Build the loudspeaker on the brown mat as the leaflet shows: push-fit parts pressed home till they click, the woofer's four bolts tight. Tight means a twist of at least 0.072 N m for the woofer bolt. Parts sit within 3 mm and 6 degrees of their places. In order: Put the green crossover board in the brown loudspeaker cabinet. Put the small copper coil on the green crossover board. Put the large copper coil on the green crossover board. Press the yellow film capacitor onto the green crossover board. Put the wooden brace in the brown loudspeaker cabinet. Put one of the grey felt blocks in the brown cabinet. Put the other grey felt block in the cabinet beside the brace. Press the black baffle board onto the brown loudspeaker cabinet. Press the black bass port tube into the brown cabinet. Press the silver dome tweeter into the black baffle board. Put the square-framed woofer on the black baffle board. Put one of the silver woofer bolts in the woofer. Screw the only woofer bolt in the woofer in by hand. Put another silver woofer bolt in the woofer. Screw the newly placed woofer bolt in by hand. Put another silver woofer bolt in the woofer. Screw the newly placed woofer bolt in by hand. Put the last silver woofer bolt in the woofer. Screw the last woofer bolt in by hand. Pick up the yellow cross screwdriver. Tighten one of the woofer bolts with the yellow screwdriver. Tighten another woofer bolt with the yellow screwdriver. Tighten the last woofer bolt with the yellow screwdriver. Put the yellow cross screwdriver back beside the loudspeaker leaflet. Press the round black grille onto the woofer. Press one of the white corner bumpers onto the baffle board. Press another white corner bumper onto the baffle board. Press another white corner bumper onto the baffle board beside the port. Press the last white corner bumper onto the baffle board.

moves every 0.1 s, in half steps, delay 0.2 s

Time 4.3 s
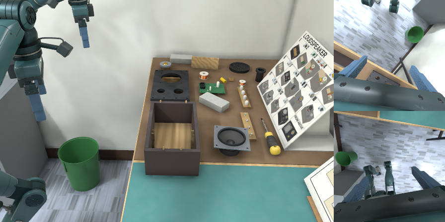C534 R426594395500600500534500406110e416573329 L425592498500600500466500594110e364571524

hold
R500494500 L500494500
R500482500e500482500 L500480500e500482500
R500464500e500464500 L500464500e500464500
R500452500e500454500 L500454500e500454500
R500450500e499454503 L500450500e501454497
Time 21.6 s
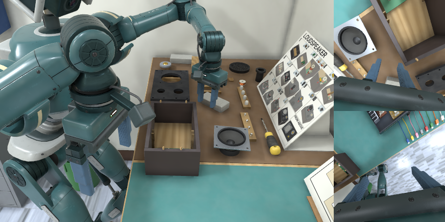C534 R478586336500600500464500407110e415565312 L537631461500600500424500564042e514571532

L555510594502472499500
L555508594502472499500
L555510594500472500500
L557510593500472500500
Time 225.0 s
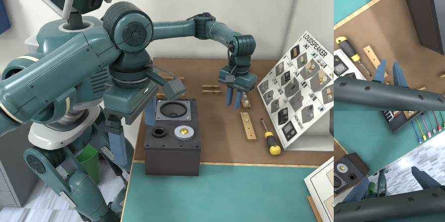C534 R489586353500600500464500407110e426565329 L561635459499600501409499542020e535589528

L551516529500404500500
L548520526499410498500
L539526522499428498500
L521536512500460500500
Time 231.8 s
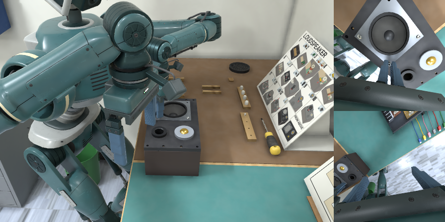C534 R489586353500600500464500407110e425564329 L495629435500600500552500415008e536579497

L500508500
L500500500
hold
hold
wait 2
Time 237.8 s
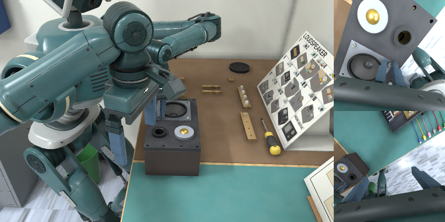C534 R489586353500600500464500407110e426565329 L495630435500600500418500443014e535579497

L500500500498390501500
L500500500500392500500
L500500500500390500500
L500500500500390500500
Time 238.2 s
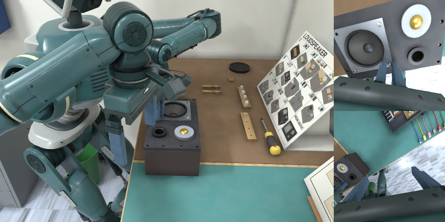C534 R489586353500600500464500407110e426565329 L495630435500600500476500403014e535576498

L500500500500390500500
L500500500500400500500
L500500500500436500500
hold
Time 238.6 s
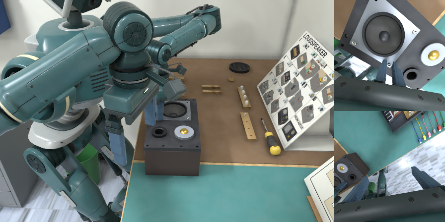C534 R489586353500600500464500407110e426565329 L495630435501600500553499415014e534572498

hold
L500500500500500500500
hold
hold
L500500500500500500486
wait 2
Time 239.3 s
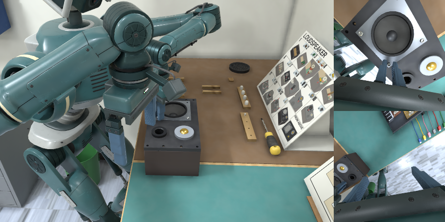C534 R489586353500600500464500407110e426565329 L495630435501600500561499421014e534572498

hold
L502500499500524500500
L502500499500568500500
L502500499500598500500
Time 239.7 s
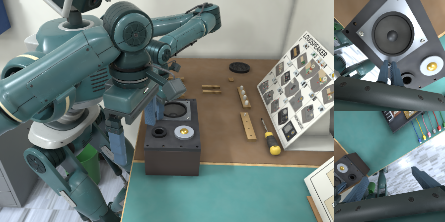C534 R489586353500600500464500407110e426565329 L495630435501600500560500420008e534572498

L502500499500608500500
L502500499500610500500
L502498499500610500500
L502498499500608500500
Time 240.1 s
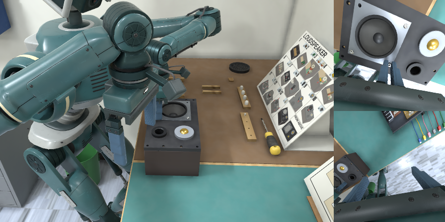C534 R489586353500600500464500407110e426565329 L495631435500600500492500400008e535576498

L502498499499608498500
L503498501499608498500
L503498501501608497500
L503498501501610497500
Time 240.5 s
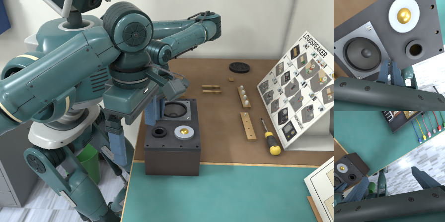C534 R489586353500600500464500407110e426565329 L495631435500600500416500446008e536580497

L503498501502608499500
L504498503502608499500
L504498503501610497500
L505498502499610498500
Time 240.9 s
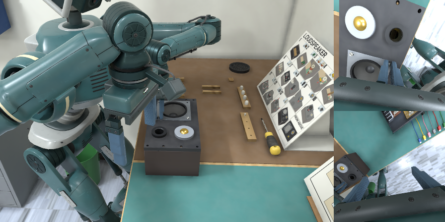C534 R489586353500600500464500407110e426565329 L494631435500600500401500514008e536583496

L505498502502608499500
L505498502501608497500
L505498502501610497500
L506498499501610497500e499498498
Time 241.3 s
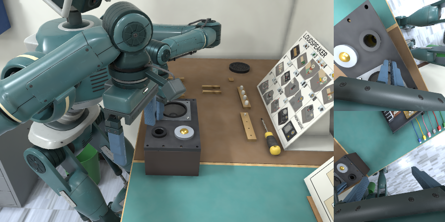C534 R489586353500600500464500407110e426565329 L494631435500600500452500588008e536585496

L506498499501608497500
L506498499499608498500
L506498499499608498500
L506498499499608498500
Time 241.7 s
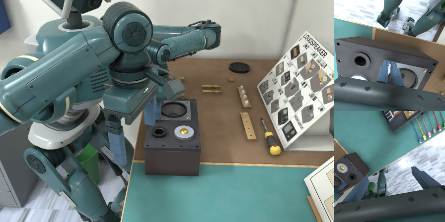C534 R489586353500600500464500407110e426565329 L494631435500600500522500598008e536587496

L505498497498608496500
L505498497498610496500e499480503
L505498497501608497500e498470501
L505498497501608497500
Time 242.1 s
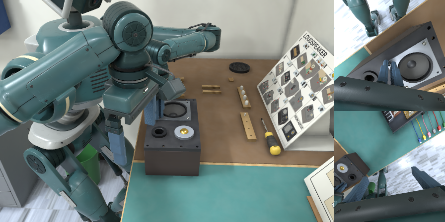C534 R489586353500600500464500407110e426565329 L494631435500600500586500551008e536587496

L505498497499608498500
L504498498499584498500
L503498496499540498500
L503498496499486498514
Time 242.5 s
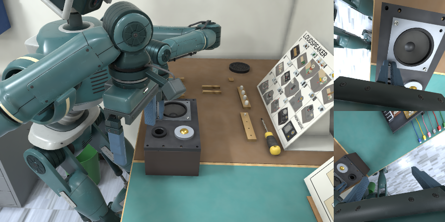C534 R489586353500600500464500407110e426566330 L495631435500600500596500474008e536587496

L503498496497432499506
L503498496497400499500
L500500500500390500500
L498500501500390500500
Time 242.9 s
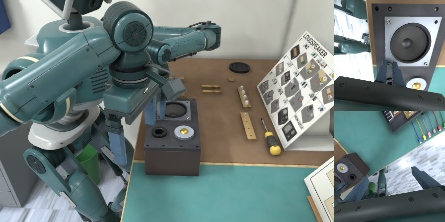C534 R489586353500600500464500407110e426566330 L495630435501600500600499497014e536586496

L500500500500390500500
L500500500498392501500
L500500500498390501500e499480503
L500500500500390500500
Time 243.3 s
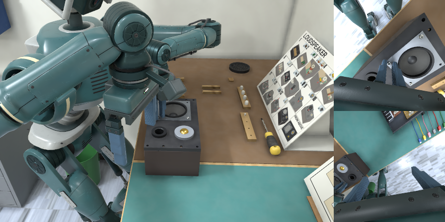C534 R489586353500600500464500407110e426566330 L495630435501600500570499571014e536584496

L501500502500390500500
L500500500498392501500
L500498500498390501500
L500500500500390500500
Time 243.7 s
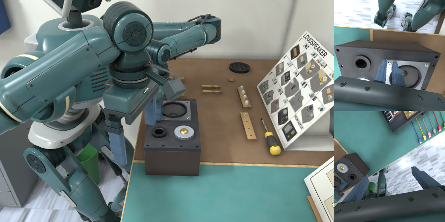C534 R489586353500600500464500407110e426565329 L495630435501600500486500599014e536580497

L500500500500390500500
L500500500498392501500
L500500500498392501500
L500500500500390500500e496478500
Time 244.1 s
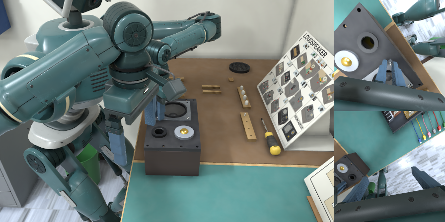C534 R489586353500600500464500407110e426565329 L495630435501600500418501557014e535578497

L500500500500390500500
L500500500500390500500
L498500501500390500500
L500500500500390500500
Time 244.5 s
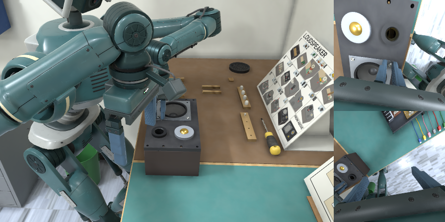C534 R489586353500600500464500407110e426565329 L495630435501600500401501489014e535574498

L500500500497390499500
L500500500498392501500
L500500500500392500500
L500500500500390500500
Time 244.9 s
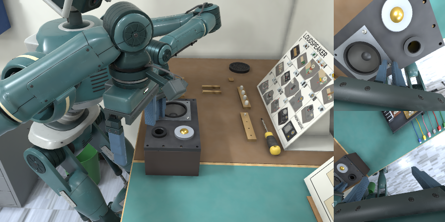C534 R489586353500600500464500407110e426565329 L495631435501600500441500419014e534570498

L500500500500390500500e494476501
L500500500500390500500
L500500500500390500500
L500500500498416501500
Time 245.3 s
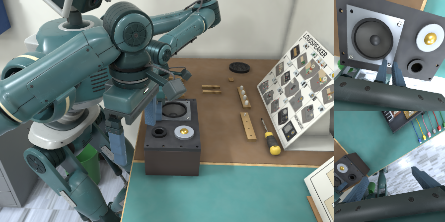C534 R489586353500600500464500407110e426565329 L495630435501600500519500402014e533565498

L501500502500460500500
hold
hold
L499500498500500500486
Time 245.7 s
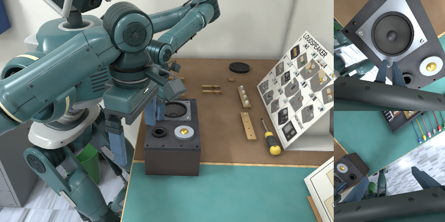C534 R489586353500600500464500407110e426565329 L495630435501600500563500423014e532563498

hold
hold
hold
L501500497498508501500
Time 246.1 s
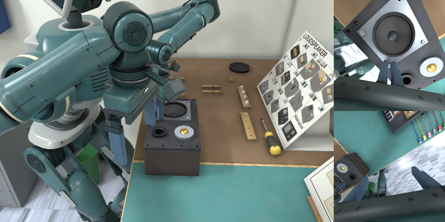C534 R489586353500600500464500407110e426565329 L495630435501600500563500423008e532563498

L501500497498546501500
L501500497500588500500
L501500497500606500500
L501498497500608500500
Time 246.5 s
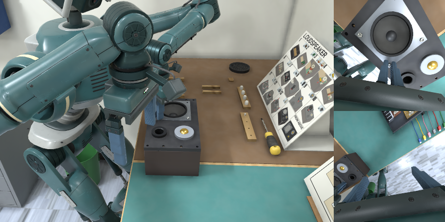C534 R489586353500600500464500407110e426565329 L495630435500600500534500406008e533566498

L500498500498608501500e503512501
L500498500498608501500
L500498500500608500500
L501498502500608500500
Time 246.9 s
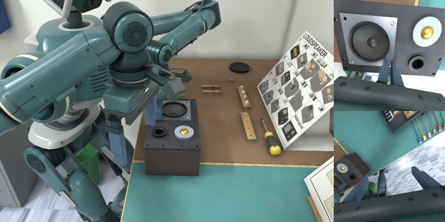C534 R489586353500600500464500407110e426565329 L495631435500600500464500407008e534569498

L501498502500610500500
L501498502500610500500
L502498504501608497500
L504498503501608497500
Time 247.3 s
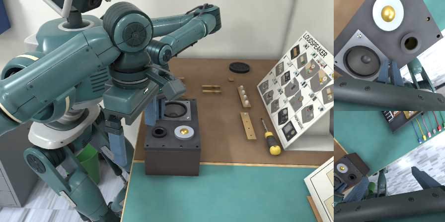C534 R489586353500600500464500407110e426565329 L495631434500600500404500472008e535574498

L504498503502610499500
L504498503502610499500
L505498502501608497500
L505498502501608497500
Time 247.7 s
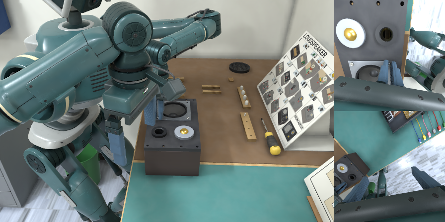C534 R489586353500600500464500407110e426565329 L494631434500600500409500542008e535578497

L505498502501608497500e503508501
L505498502499608498500
L504498500500610500500
L506498499502610499500
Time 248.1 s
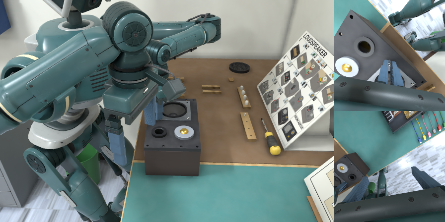C534 R489586353500600500464500407110e425564329 L494631435500600500468500595008e536581497

L506498499501608497500
L506498499499608498500
L506498499499608498500
L505498497499608498500
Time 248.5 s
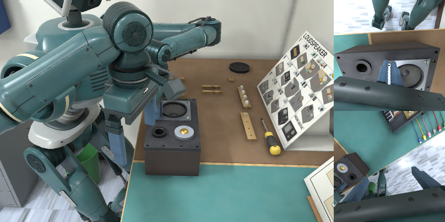C534 R489586353500600500464500407110e425565329 L494631435500600501557500582008e536584496

L505498497499608498500
L504498498499608498500
L504498498499610498500e501500502
L504498498499600498500
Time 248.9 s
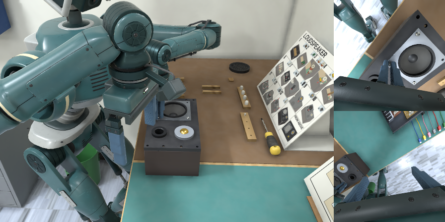C534 R489586353500600500464500407110e425565329 L494631435500600501597500525008e536587496

L504498498499562498500
L504498498499514498514
L504498498499458498506
L502498499499414498500
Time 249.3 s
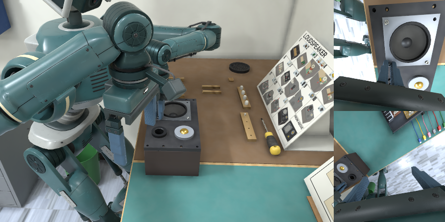C534 R489586353500600500464500407110e426565329 L495631435500600500595500469011e536587496

L500500500500394500500
L500500500498390501500
L500500500500392500500
L500500500500390500500
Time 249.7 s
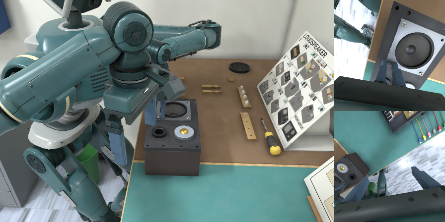C534 R489586353500600500464500407110e426565329 L495630435501600500592499540014e536585496

L500500500500390500500
L500500500500392500500
L500500500498390501500e497480504
L498500501498390501500
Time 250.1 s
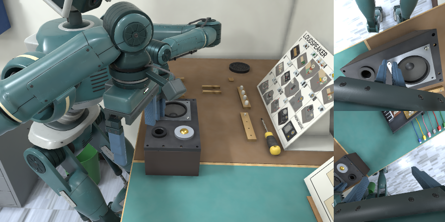C534 R489586353500600500464500407110e426565329 L495630435501600501543499590014e536583496

L500500500500390500500
L500500500500390500500
L500500500500392500500
L500500500500392500500
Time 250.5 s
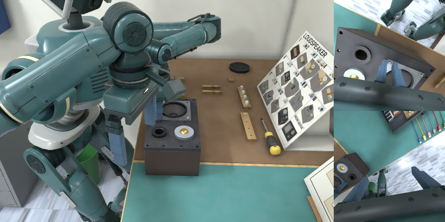C534 R489586353500600500464500407110e426565329 L495630435501600501462500593014e535579497

L500500500500390500500
L500500500498390501500
L500500500498390501500
L500500500500392500500
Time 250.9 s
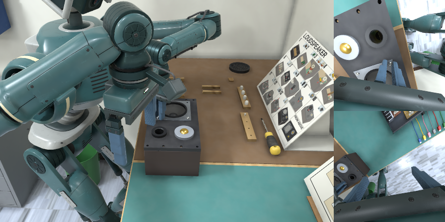C534 R489586353500600500464500407110e426565329 L495630435500600501407500536014e535576498

L500500500500392500500
L500500500500390500500
L500500500500390500500
L500500500500392500500
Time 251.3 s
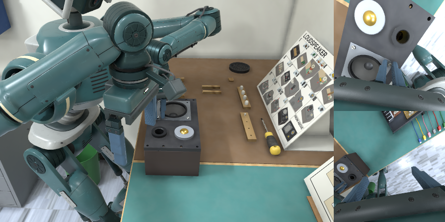C534 R489586353500600500464500407110e426565329 L495630435500600500415500447014e534573498

L500500500500390500500
L500500500500390500500e494470501
L500500500500390500500
L500500500500390500500
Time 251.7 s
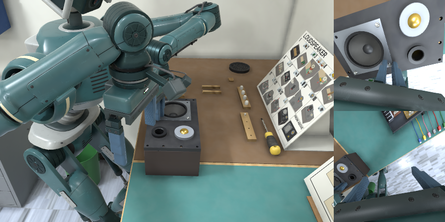C534 R489586353500600500464500407110e426565329 L495630435500600500471500404014e533568498

L500500500500390500500
L500500500500400500500
L500500500500438500500
L500500500500478500500
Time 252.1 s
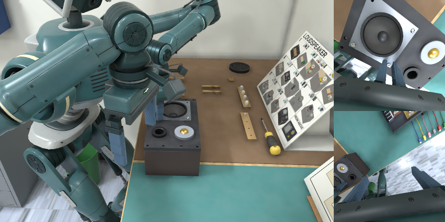C534 R489586353500600500464500407110e426565329 L495630435501600500550500414014e532563498

L500500500500496500500
hold
hold
L500500500500500500487
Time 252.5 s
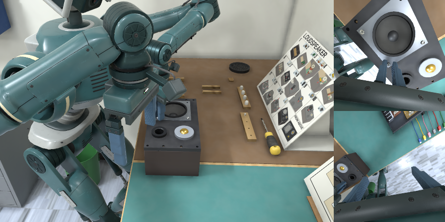C534 R489586353500600500464500407110e426565329 L495630435501600500565499424014e532563498

hold
hold
hold
L502500499500526500500
L502500499500568500500
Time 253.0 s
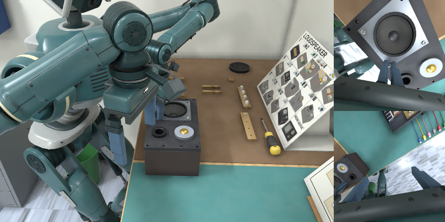C534 R489586353500600500464500407110e426565329 L495630435500600500566500424008e532563498

L502500499500598500500
L502500499500608500500
L502498499500610500500
L502498499500608500500
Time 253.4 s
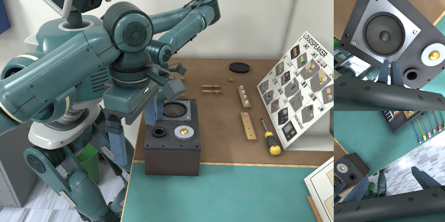C534 R489586353500600500464500407110e426565329 L495630435500600500517500401008e533567498

L502498499499608498500
L502498499499608498500
L503498501500610500500
L503498501500608500500
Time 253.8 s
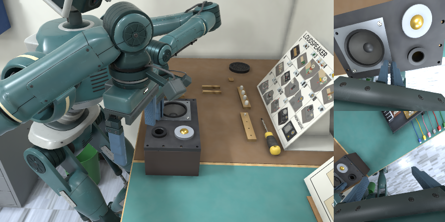C534 R489586353500600500464500407110e426565329 L495631435501600500440500420008e534572498

L503498501499608498500e502512499
L503498501501610497500
L503498501501610497500
L504498503502608499500
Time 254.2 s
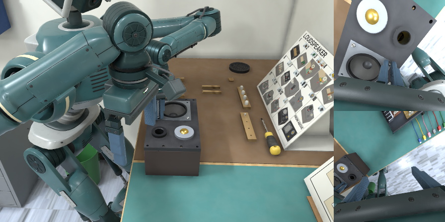C534 R489586353500600500464500407110e426565329 L494631435500600500400500500008e535576497

L505498502500610500500
L505498502501610497500
L505498502501608497500
L505498502501608497500e500502500
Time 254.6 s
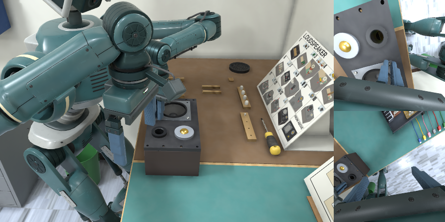C534 R489586353500600500464500407110e426565329 L494631435500600500425500567008e536580497

L504498500501610497500
L506498499501608497500
L506498499499610498500
L506498499499608498500
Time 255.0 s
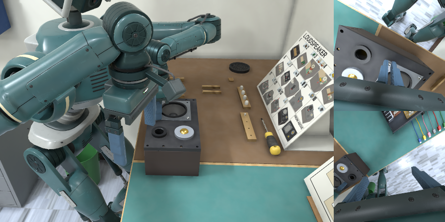C534 R489586353500600500464500407110e426565329 L494631435500600500498500600008e536582497

L506498499499610498500
L505498497501610497500
L505498497501608497500
L505498497499608498500
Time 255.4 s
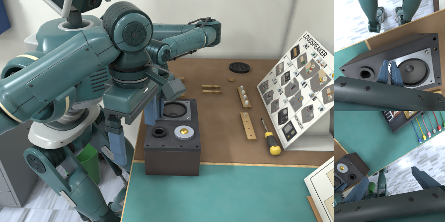C534 R489586353500600500464500407110e426565329 L494631435500600500572500569008e536585496

L505498497499610498500
L505498497499608498500
L503498496499584498500
L503498496497542499500
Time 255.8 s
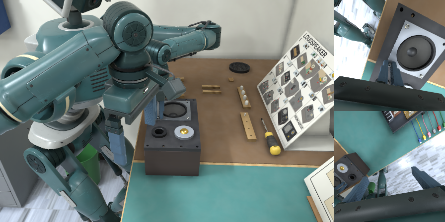C534 R489586353500600500464500407110e426565329 L494631435500600501599500485008e536587496

hold
L503498496499500498500
hold
hold
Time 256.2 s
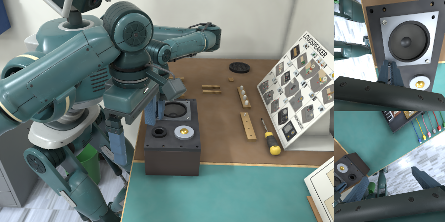C534 R489586353500600500464500407110e426565329 L495631435500600500594500467008e536588496

L500500500500500500500
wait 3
L500500500500500500515
L500500500500500500506
hold
